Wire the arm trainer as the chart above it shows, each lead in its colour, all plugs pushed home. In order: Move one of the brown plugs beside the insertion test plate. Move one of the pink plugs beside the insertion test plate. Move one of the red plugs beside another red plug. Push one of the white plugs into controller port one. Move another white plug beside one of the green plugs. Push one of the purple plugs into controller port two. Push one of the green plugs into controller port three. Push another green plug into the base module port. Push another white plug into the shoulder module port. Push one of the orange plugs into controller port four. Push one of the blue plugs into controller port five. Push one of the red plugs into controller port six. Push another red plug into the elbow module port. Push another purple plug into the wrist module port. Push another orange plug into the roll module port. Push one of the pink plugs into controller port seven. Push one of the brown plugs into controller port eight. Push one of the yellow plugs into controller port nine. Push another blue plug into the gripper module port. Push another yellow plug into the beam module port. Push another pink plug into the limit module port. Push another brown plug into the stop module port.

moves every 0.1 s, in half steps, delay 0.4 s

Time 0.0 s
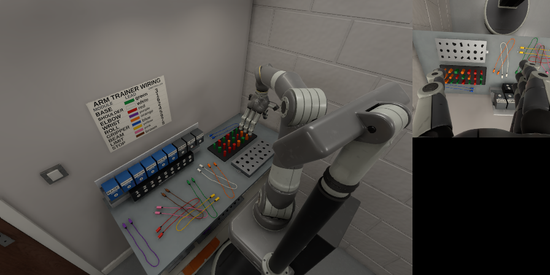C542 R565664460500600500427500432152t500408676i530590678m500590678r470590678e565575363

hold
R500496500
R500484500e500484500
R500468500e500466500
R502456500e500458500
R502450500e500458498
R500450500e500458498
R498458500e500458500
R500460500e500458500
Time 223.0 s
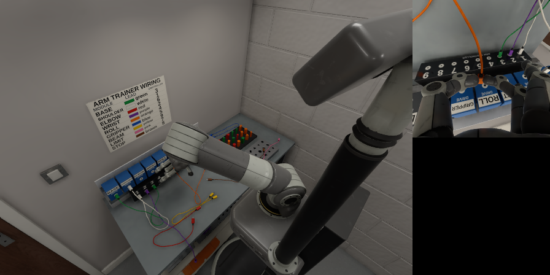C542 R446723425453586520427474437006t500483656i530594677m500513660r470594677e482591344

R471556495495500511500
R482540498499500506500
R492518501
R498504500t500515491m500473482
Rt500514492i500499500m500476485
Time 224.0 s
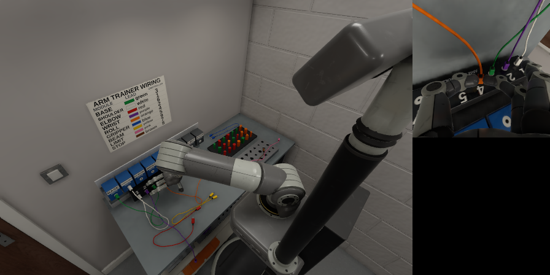C542 R429748420440579513432458440006t500483656i530593677m500513661r470594677e471614353

Ri500515489r500516489
Ri500512491r500513490
Ri500508494r500509492
hold
hold
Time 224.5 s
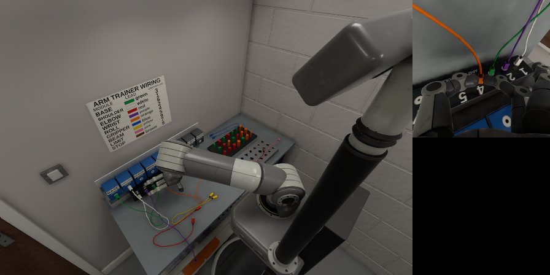C542 R429748420440579513432458440006t500483657i530613665m500513661r470614665e471614353

hold
R497510506500500502500
R491520511500498502500
R486526516500498502500
R484526518500498502500
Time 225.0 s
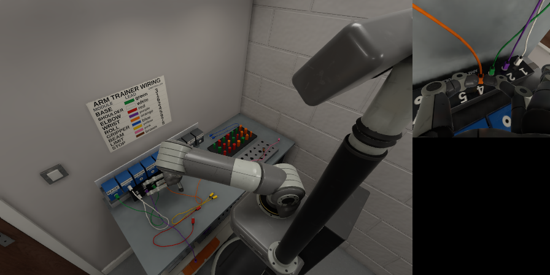C542 R429748420440579513432458440006t500483657i530624657m500513661r470626655e471614353

R488522517
R488514515
R489506513
R489500509502500502500
R493500509
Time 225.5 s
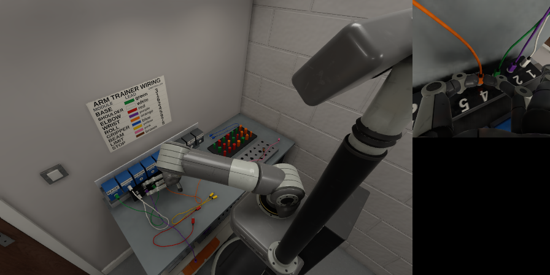C542 R426754424439578512433457439006t500483657i530624657m500513661r470626655e470619356

hold
hold
Rt500500501i500501500m500496498r500499502
R494498505t500504499i500496504m500490495r500497503
Rt500509496i500493506m500483490r500493506
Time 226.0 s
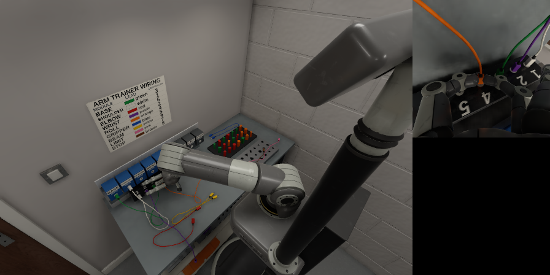C542 R425755425438578512434457438006t500483656i530624657m500513661r470626655e470622358

Rt500514492i500493506m500476484r500493506
Rt500516491i500492506m500473482r500492506
Rt500517491i500492506m500471480r500492506
R495500507i500492506r500492506
R493500509i500492505r500492505
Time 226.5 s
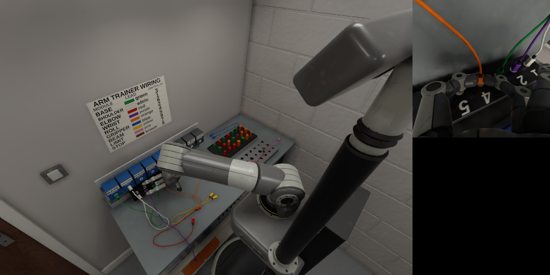C542 R425755426438578512434457438007t500483656i530619662m500513660r470621660e470622358

R491500511i500492505r500492505
R487500513r500492505
R486500516i500494503r500492505e498508502
R484500516
R487502513i500496502r500492505
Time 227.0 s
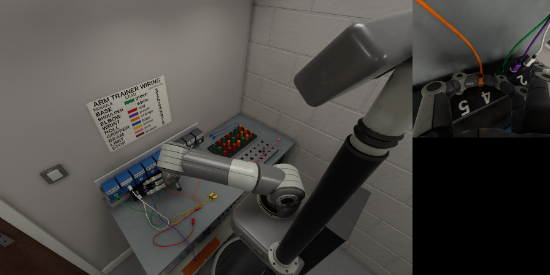C542 R424755426438578512434457438006t500483656i530607670m500513660r470611667e470622359

R485502514i500496502
hold
hold
R491502509i500497501r500492505
R496500504
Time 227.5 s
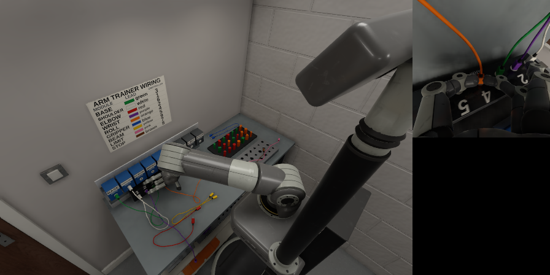C542 R424755427438577512435457438006t500483656i530600674m500513660r470609669e470623359

R496500502
hold
hold
R496502504t500509496m500484491r500496502
Rt500500499m500499500r500501500
Rt500498500m500501500r500500501
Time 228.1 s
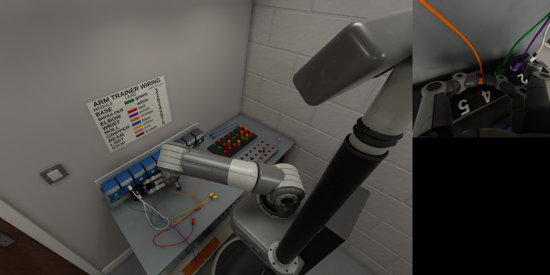C542 R424755427438577512435457438006t500483656i530595676m500513660r470608669e470622359

Rt500497500m500502500r500499500
R496502502500500498500t500496500m500503499r500496502
Rt500492501i500509496m500509499r500503497
Rt500491501i500517491r500508494
Rt500495501i500517490r500514489
Rt500499501i500515490m500502500r500514489
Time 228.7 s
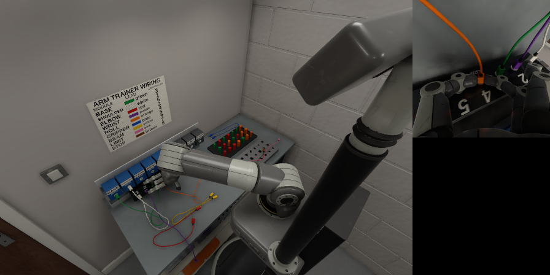C542 R423755427438577512434457438011t500481656i530595676m500515661r470609669e470623359

Ri500514490r500510492
Ri500510492
Ri500506495r500505495
R506496497i500504497r500505496
R515492490
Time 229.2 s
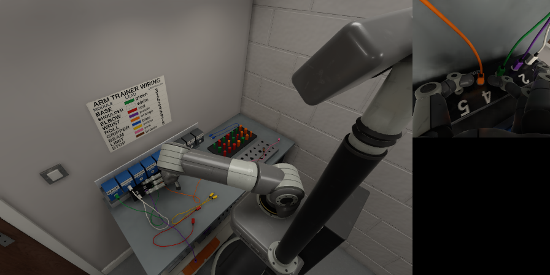C542 R423755427438578512434457438027t500473658i530616664m500523660r470618663e470623359

R525484485i500502498
R530474483
R539460486e510460485
R549448489500500498500e514450482
R557438492499498492500e520438484
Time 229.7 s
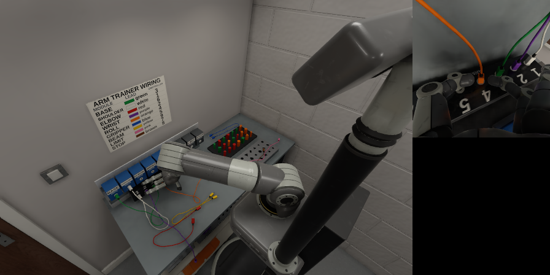C542 R425754426438578512434457438026t500474658i530624657m500523660r470624658e470621359

R562434495500496486500
R568432499500496484500
R570430498500496480500
R572430498500494478500e537430472
R572430498499494476500e539436468
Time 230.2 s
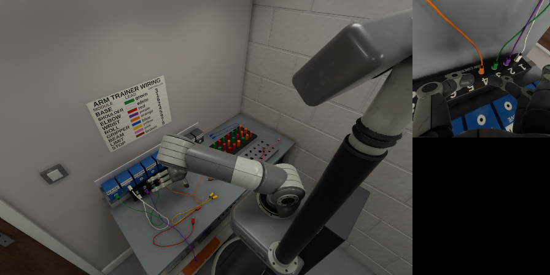C542 R438741422441580512433460438026t500474658i530625657m500523660r470625657e473609354

R572430500501496476500e543438467
R572430500501498476500e544442463
R572430500499498474500e542450461
R570430500499498474500e540458459
R570430500501498474500e537464456
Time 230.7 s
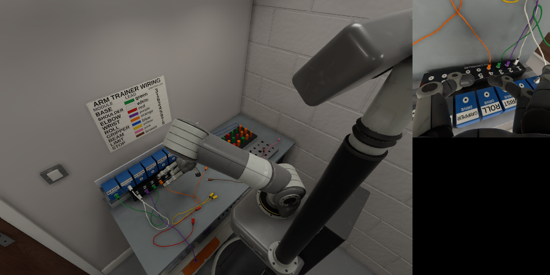C542 R458722421456589510430473434026t500474658i530625657m500523660r470625657e483590348

R572430498501498476500e533472454
R570432498500500478500e530480459
R564436501500500480500e524486461
R555448502500500484500
R538462502501500488500
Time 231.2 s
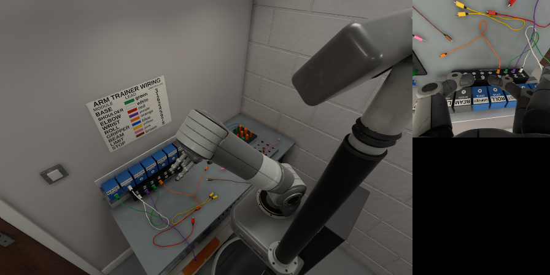C542 R478702420476597510427489432026t500474658i530625657m500523660r470625657e495576337

R522478502
R508492501
hold
hold
hold
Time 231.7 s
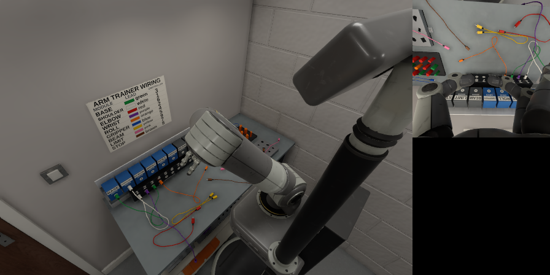C542 R493688420489599510427499432026t500474658i530625657m500523660r470625657e502571328

B500500502
B500500506
B499500513
B498500520
B498500527
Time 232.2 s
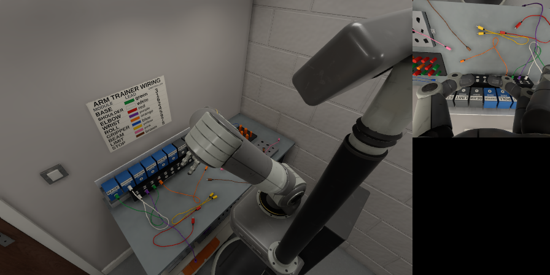C542 R494688420490599510427500432026t500474658i530625657m500523660r470625657e502571327

B498500533
B497500539
B496500545
R500498498 B496500550
B496500556
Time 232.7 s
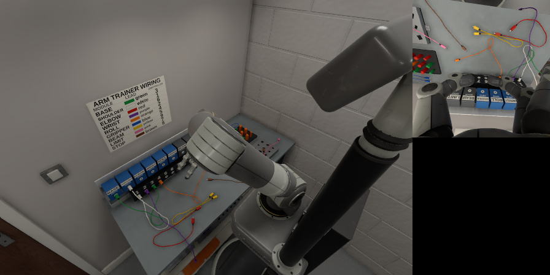C542 R488688414489599509432499427026t500474658i530625657m500523660r470625657e503571322

R500500500 B495500561
B495500565
R502500498 B494500569
B494500573
B494500576
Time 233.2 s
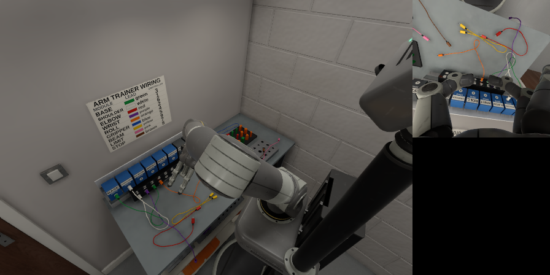C542 R476688395488599507447500415026t500474658i530625657m500523660r470625657e508571309

B494500579
B494500581
B493500582
B493500584
B493500585
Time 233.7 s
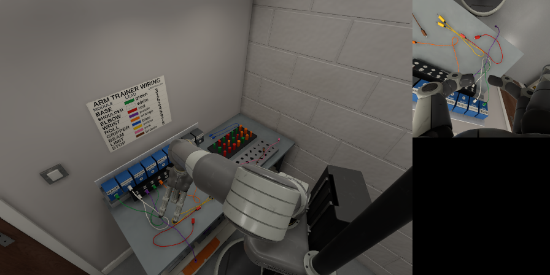C542 R467688364486599504472500404026t500474658i530625657m500523660r470625657e520571290

B494500584
B494500583
B493500582
B493500581
B494500579
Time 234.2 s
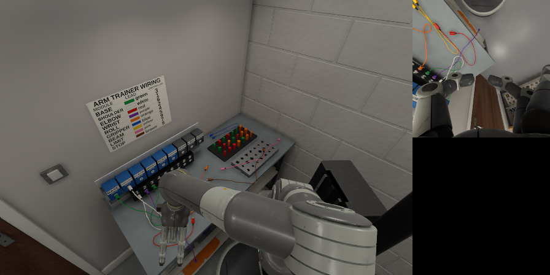C542 R466688326486599499503500400026t500474658i530625657m500523660r470625657e540571273

B494500576
B494500571
B494500568
B495500564
B495500559
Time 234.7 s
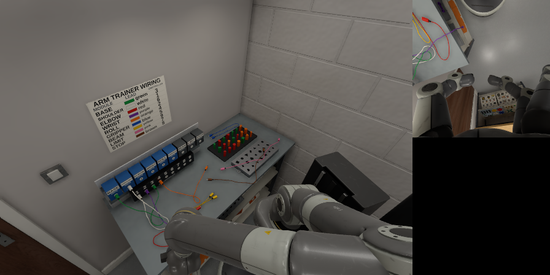C542 R476688292487599495533500406026t500474658i530625657m500523660r470625657e563571264

B495500553
B496500548
B497500542
R498500500 B497500536
B497500529
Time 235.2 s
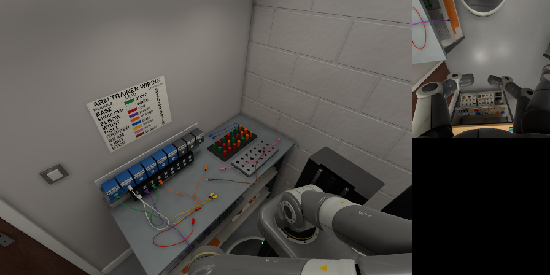C542 R492688268488599492555500417026t500474658i530625657m500523660r470625657e583571261

R498500502 B498500522
B499500516
B499500509
B498500503
B492500500
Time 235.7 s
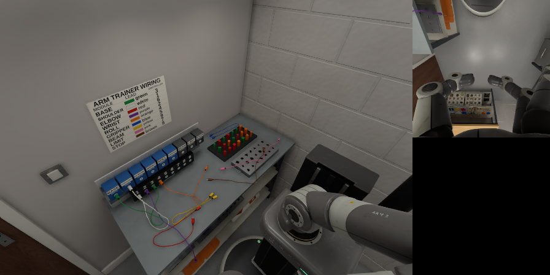C542 R503688256490599490567500425026t500474658i530625657m500523660r470625657e596571262

B481500499
R502498504 B469500501
R505496506500500500500 B459500503
B450500503
B443500502
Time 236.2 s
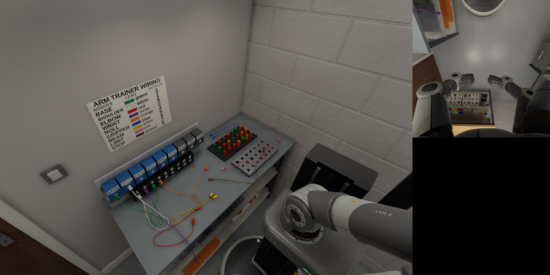C542 R506688256490599490568500427026t500474658i530625657m500523660r470625657e599571264

R500500502 B439500501
B436500501
B436500501
B438500501
B443500500
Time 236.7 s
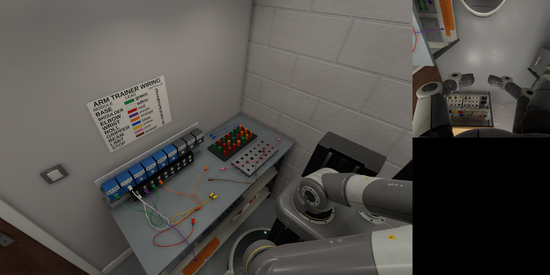C542 R526688274490599490568500427026t500474658i530625657m500523660r470625657e616571280

B449500500
B458500501
B468500501
B480500500
B491500500
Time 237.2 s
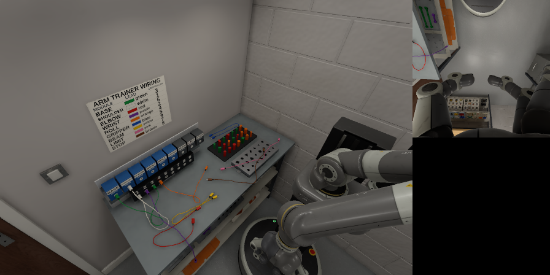C542 R550688297490599490568500427026t500474658i530625657m500523660r470625657e641571303

B499500496
B501500489
B501500482
B502500476
B502500469
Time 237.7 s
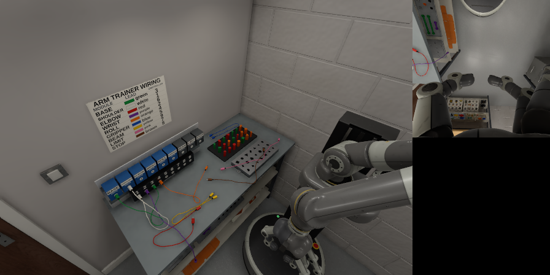C542 R560688305490599490568500427026t500474658i530625657m500523660r470625657e653571314

B502500463
R498500502 B503500458
B504500453
B504499447
B504499442
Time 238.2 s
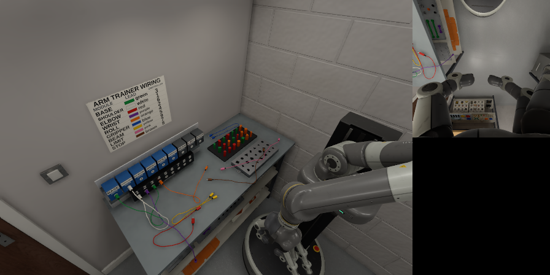C542 R552688312489599491562500422026t500474658i530625657m500523660r470625657e647571313

B504499438
B504499433
B505499429
R498500502 B505499427
B505499424
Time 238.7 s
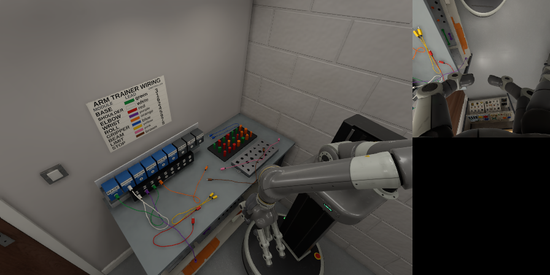C542 R538688330488599493545500411026t500474658i530625657m500523660r470625657e632571312

B505499421
B506499420
B506499418
B505499417
B505499417
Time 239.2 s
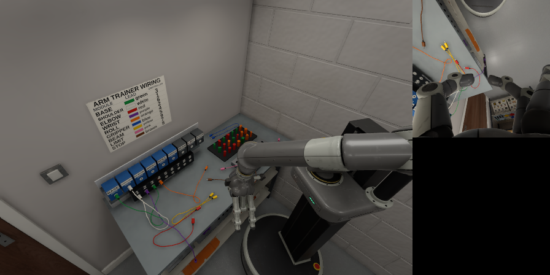C542 R525688361486599497519500402026t500474658i530625657m500523660r470625657e610571317

B505499417
B505499418
B505499419
B506499421
B505499424
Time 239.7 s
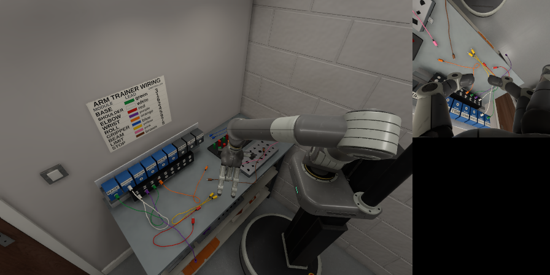C542 R520688398486599501487500401026t500474658i530625657m500523660r470625657e588571329

B505499427
B504499430
B504499435
B504499438
B504499443
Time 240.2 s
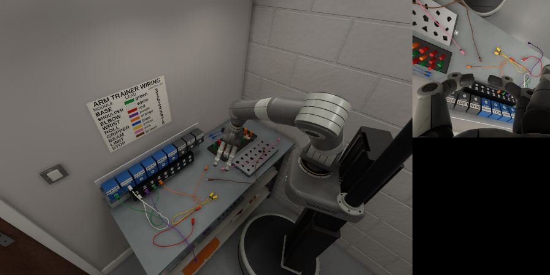C542 R527688433487599505458499409026t500474658i530625657m500523660r470625657e571571348

B503499449
R500500498 B502499454
B502499459
B502499465
B502499472
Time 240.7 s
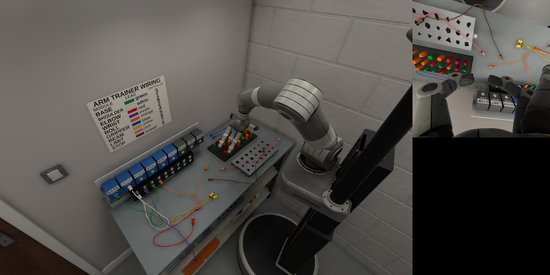C542 R540688458489599508438499422026t500474658i530625657m500523660r470625657e562571365

B501499479
B500499486
R498498498 B500499492
hold
R500500500
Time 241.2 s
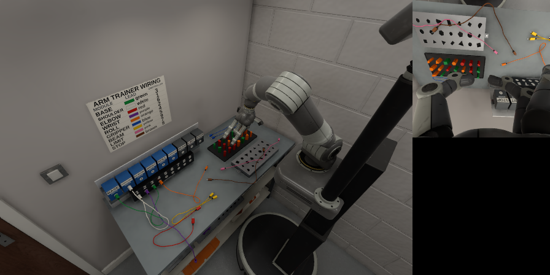C542 R549688470490599510428499431026t500474658i530625657m500523660r470625657e558571377

hold
hold
R500500500
hold
hold
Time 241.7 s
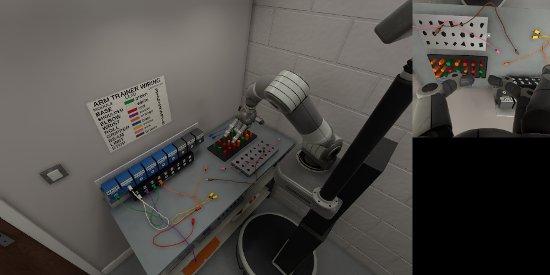C542 R551688472490599510426500433026t500474658i530625657m500523660r470625657e558571378

hold
Rt500499502i500498501m500502502r500499501 B500500500
Rt500486513i500491507m500514512r500491507
Rt500465521i500480515m500538520r500480515
Rt500449517i500473517m500556515r500474517
Rt500448505i500475514m500549505r500475514
Rt500469499
Rt500482496m500512497
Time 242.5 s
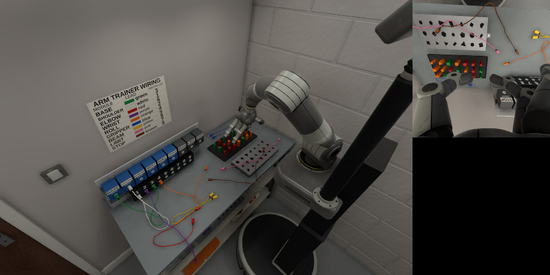C542 R551688471490599510426500433043t500467666i530619661m500533669r470619661e558571378

Rm500504499
hold
R498502504t500505499i500491500m500493500r500492500
R495506511500496500500t500511499i500487500m500488500r500487500
R490510515500494500500t500511500i500488500m500489500r500489500
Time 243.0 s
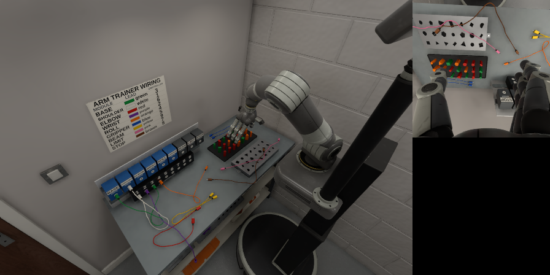C542 R551688471490599510426500433152t500411677i530592678m500589678r470592678e558571378

R486512520500492500500t500509499i500488499m500490499r500489499
R485514526500490500500t500507500i500488500m500490500r500489500
R483520532498486498500t500507500i500488500m500489500r500489500
R482524538498484498500t500506500i500487500m500489500r500488500
R484528538500482500500t500507500i500487500m500489500r500488500
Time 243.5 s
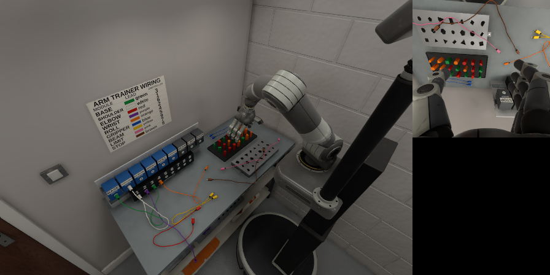C542 R549690474490599510428500430135t500419676i530577678m500578679r470578678e557572381

R490532535500482500500t500508499i500488500m500489500r500488500
R500536532500480500500t500509499i500488500m500489500r500488500
R501540530500480500500t500509500i500488500m500489500r500488500
R503538530500480498500t500510500i500488500m500488500r500488500
R505536528500480498500t500511500i500488500m500488500r500488500
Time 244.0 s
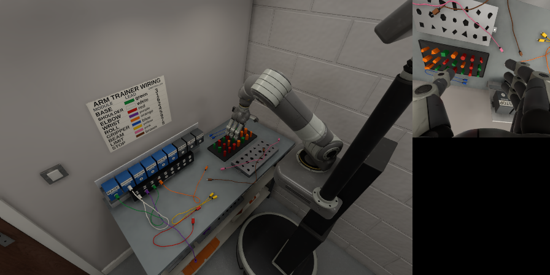C542 R545696483490599507439500420108t500429676i530557678m500561678r470559678e551576393

R503536526500480500500t500511500i500488500m500488500r500488500
R499532526500480500500t500511500i500488500m500488500r500488500
R487522532500480498500t500512500i500488500m500488500r500488500
R477514533500480498500t500512500i500490500m500487500r500488500
R473510533500482498500t500512500i500495500m500493500r500495500
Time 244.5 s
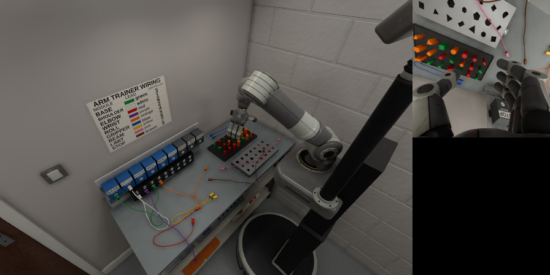C542 R545707491491600504456500410076t500443676i530539678m500543678r470541678e545582406

R473510533500482498500t500512500i500497500m500494500r500495500
R471508533500480500500t500512500m500496500
R471508533500480500500t500513500
R471506531502480498500t500506498i500496499m500495499r500496499e488528521
R471508531502480498500t500503500i500499500m500499500r500499500
